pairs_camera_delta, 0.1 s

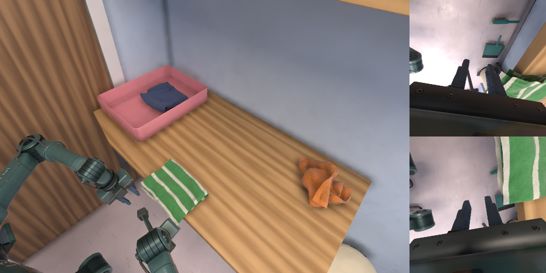R -129 320 709, -4 31 95, 67 -70 26, 28. L -268 224 805, 32 59 74, 68 -69 26, 33. Base. Camera 1475, 2 -69 -72

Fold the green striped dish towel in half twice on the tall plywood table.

R: position x=+1 y=-4 z=+0 rotation rx=+7.2 ry=+2.9 rz=-3.6 grip=+15 | L: position x=+0 y=-7 z=-1 rotation rx=+4.9 ry=+5.9 rz=-4.2 grip=+10 | base forward=+0 left=+0 turn_left=+0.0
